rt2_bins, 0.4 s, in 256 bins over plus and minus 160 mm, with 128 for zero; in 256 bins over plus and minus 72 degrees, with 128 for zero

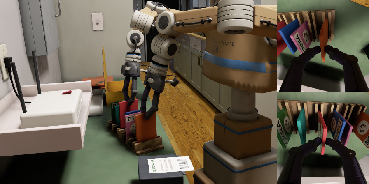R 518 -15 140, 24 18 -95, -13 98 15, 4, tips 0 -10 147, 0 11 147. L 505 129 133, 27 -13 -95, -6 99 -15, 4, tips 0 11 147, 0 -10 148. Base. Camera 847 1039 484, -32 -91 -27, -94 35 -6

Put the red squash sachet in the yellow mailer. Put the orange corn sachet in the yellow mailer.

0 124 124 189 128 128 128 255 128 128 128 128 128 128 127 128 175 128 128 128 255 128 128 128 128 128 128 128 128 128
